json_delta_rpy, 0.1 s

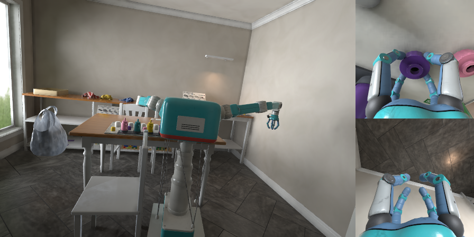R 306 -802 193, -1 1 -100, 95 -32 -1, 31, tips 0 -22 123, 22 0 123, 0 22 123, -22 0 123. L 433 162 24, 0 0 -100, 99 -13 0, 52, tips 0 32 122, 32 0 122, 0 -33 123, -33 0 123. Base. Camera -1401 133 509, 98 -3 -19, -1 -99 12

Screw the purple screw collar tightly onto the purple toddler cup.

{"left": {"position": {"x": -0.2, "y": 0.3, "z": 13.3}, "rotation": {"roll": 0.0, "pitch": 0.0, "yaw": 0.3}, "grip": 0.30}}
